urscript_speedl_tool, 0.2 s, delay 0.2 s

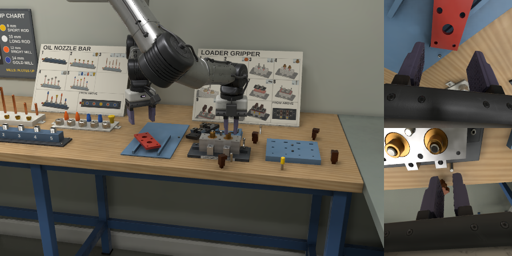R 120 468 1220, 0 100 0, 100 0 -9, 17. L -176 482 1362, 0 100 0, -91 0 -42, 62. Base. Camera 573, 0 36 93, 100 0 0

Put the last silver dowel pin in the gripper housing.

speedl(in_tool([-0.050, 0.003, 0.064, 0.04, -0.02, -0.62]), a=5) # right
rq_move(210) # right
speedl(in_tool([0.000, 0.000, 0.000, 0.00, 0.00, 0.00]), a=5) # left
rq_move(87) # left
set_base([0.000, 0.000, 0.00])
